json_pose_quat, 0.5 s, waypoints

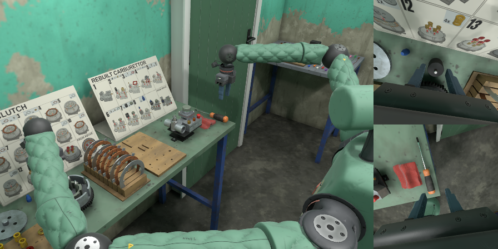R 733 -367 972, 0 0 -100, -2 -100 0, 46. L 921 467 886, 0 0 -100, 0 -100 0, 50. Base. Camera 49 835 1626, 52 -68 -52, -79 -61 2
{"right": {"position": [0.733, -0.367, 0.972], "rotation": [0.001, 1.000, -0.008, 0.000], "gripper": 0.046}, "left": {"position": [0.921, 0.467, 0.886], "rotation": [0.001, 1.000, -0.002, -0.001], "gripper": 0.050}, "base": [0.000, 0.000, 0.000]}

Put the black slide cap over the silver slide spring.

{"right": {"position": [0.732, -0.367, 0.972], "rotation": [0.000, 1.000, -0.008, 0.001]}, "left": {"position": [0.921, 0.467, 0.869], "gripper": 0.010}}
